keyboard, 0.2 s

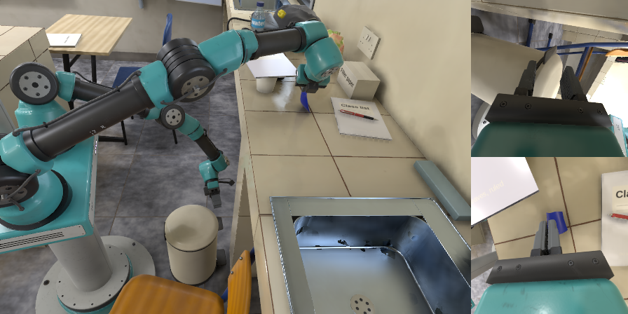R 267 440 879, 4 75 66, 100 -1 -4, 2. L -11 1101 898, 28 43 -86, 0 -90 -44, 44. Camera 1491, 5 66 75, 100 -7 0

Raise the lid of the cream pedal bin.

R> a16 r8 s2 k1 q2 L> d7 f7 s13 x10
